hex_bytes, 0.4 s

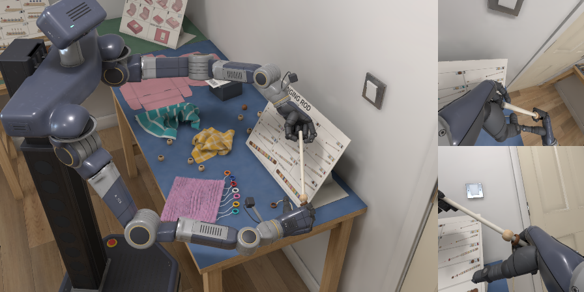R 251 1049 987, 53 40 75, 78 -57 -25, 38, tips 60 -13 115, 20 40 66, 6 40 64, -10 37 59, -15 24 71. L 229 900 1113, -6 58 -81, -89 -40 -23, 15, tips 18 -26 107, 18 -67 108, 7 -45 64, -10 -42 57, -22 -41 52. Base. Camera 1953, -1 63 78, 100 2 0

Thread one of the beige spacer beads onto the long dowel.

8008008008008008009BF800800800800800800800800800800800800800800800800800800800800800EEA8017B57F480484780280080D87F80381D8777FA81985A800800800
